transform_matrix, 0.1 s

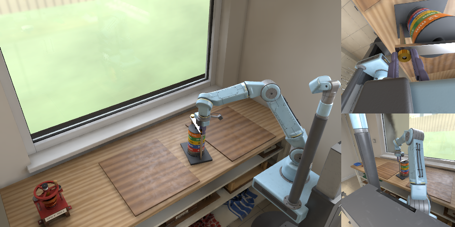R 434 391 235, -1 0 -100, 98 -21 0, 24. Base. Camera -533 1281 1241, 68 -47 -56, -57 -82 -1
matrix: 0.205 0.979 -0.005 0.434 0.979 -0.205 -0.001 0.391 -0.002 -0.005 -1.000 0.235; gripper: 0.024
base: 0.000 0.000 0.000

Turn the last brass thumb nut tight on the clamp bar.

matrix: 0.611 0.792 -0.005 0.436 0.792 -0.611 0.001 0.396 -0.002 -0.005 -1.000 0.235; gripper: 0.000
